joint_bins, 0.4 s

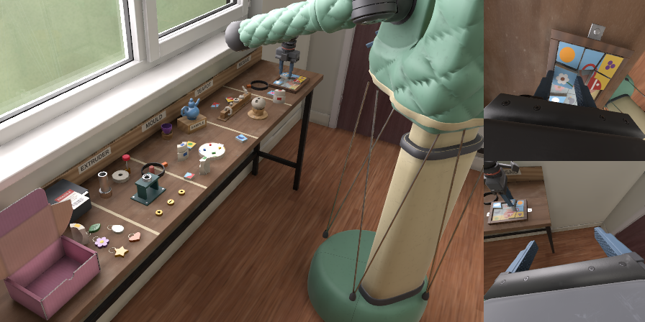R joints -3 31 -2 131 -144 66 -18, 659 -285 233, 74 34 -59, 56 -79 25, 110. L joints 62 30 -85 85 -114 80 5, 806 97 42, -1 1 -100, -78 -63 0, 41. Torso joints 828. Base. Camera -1008 1116 927, 75 -33 -57, -38 -93 4

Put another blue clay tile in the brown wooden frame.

128 128 128 128 128 128 128 255 126 127 127 125 127 125 127 81 128 128 128 128
